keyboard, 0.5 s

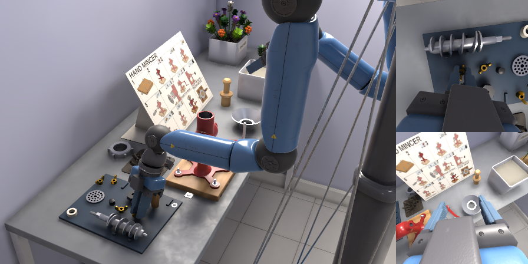R 212 619 1335, -52 68 52, 71 0 71, 78. L -154 870 903, -27 93 -27, -70 0 71, 15. Base. Camera 901, 1 55 83, 100 -1 0

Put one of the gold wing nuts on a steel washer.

L> d44 r75 s8 e3 l1 x15
